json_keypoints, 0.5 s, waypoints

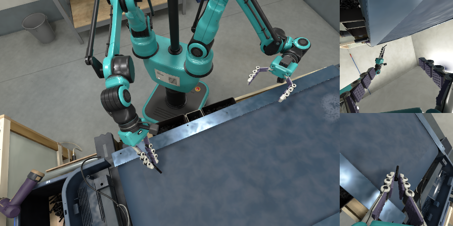R 667 248 276, 33 48 -81, 94 -16 30, 12. L 262 515 307, 96 -28 -7, 28 96 7, 116. Camera 749 404 936, -37 -24 -90, -44 90 -6
{"right": {"points": [627.3, 189.4, 373.4, 652.3, 250.0, 271.7, 682.4, 245.1, 281.1]}, "left": {"points": [147.3, 548.1, 315.5, 281.6, 579.6, 312.2, 242.9, 449.6, 302.2]}}

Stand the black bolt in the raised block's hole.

{"right": {"points": [651.0, 178.4, 392.4, 677.2, 214.5, 280.0, 702.7, 220.3, 291.5]}, "left": {"points": [147.6, 548.5, 316.3, 282.0, 579.4, 312.4, 242.6, 449.6, 302.1]}}
